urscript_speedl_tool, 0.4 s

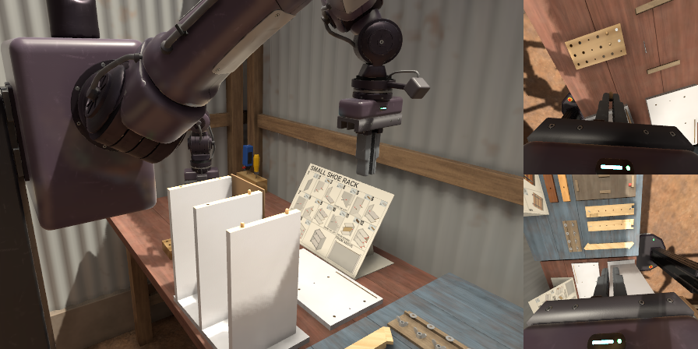R 184 199 652, 1 100 0, -81 1 -59, 7. L -194 499 1210, 1 100 0, 98 -1 18, 6. Base. Camera 711, 0 31 95, 100 -1 0

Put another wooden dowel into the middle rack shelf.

speedl(in_tool([0.000, -0.001, 0.000, 0.00, 0.00, 0.00]), a=5) # right
rq_move(235) # right
speedl(in_tool([-0.181, 0.006, -0.223, -0.02, 0.01, 0.70]), a=5) # left
rq_move(255) # left
set_base([0.000, 0.000, 0.000])
